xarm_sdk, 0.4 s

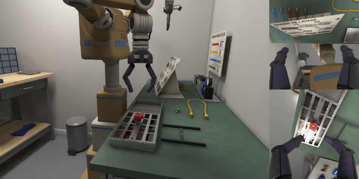R 263 -496 1063, 0 1 -100, 97 26 1, 51, tips 0 -34 146, 0 34 146. L 374 166 1357, 0 0 -100, 0 -100 0, 126, tips 0 75 146, 0 -74 147. Base. Camera 340 -1101 1218, -15 96 -25, 99 16 1
right.set_servo_cartesian([263.1, -495.6, 1062.7, 179.7, -0.2, 105.0])
right.set_gripper_position(346)
right.move_thumb(0.0, -34.1, 145.7)
right.move_index(0.0, 33.8, 146.0)
left.set_servo_cartesian([374.0, 166.3, 1356.7, -180.0, 0.1, 0.0])
left.set_gripper_position(850)
left.move_thumb(0.0, 74.6, 146.0)
left.move_index(0.0, -74.1, 146.5)
base.move(0.0, 0.0, 0.0)

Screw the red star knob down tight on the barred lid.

finish()
